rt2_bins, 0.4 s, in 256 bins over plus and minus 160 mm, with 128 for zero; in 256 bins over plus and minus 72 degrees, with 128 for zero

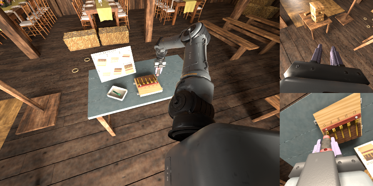R 117 -817 195, 0 1 -100, 97 23 0, 32. L 392 704 266, 75 -24 -61, -30 -95 0, 30. Head -81 53. Camera 172 -74 822, 10 -59 -80, -99 -16 0

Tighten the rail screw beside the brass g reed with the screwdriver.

0 131 127 128 128 128 40 254 128 128 128 128 128 128 174 128 128
